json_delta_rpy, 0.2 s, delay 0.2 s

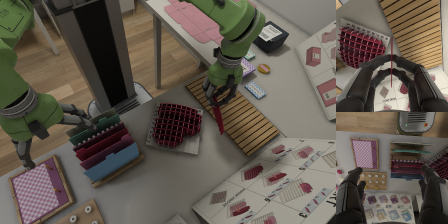R 453 -323 229, 0 0 -100, 0 100 0, 126, tips 18 -74 147, 18 74 147, -18 74 147, -18 -74 147. L 565 109 143, 9 -5 -99, 51 86 0, 0, tips 19 5 145, 18 -7 145, -18 -6 146, -18 5 146. Base. Camera 737 -251 654, -38 35 -86, 62 78 4

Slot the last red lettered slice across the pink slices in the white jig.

{"left": {"position": {"x": -14.7, "y": -24.6, "z": -0.9}, "rotation": {"roll": 0.3, "pitch": -0.2, "yaw": 17.4}}}
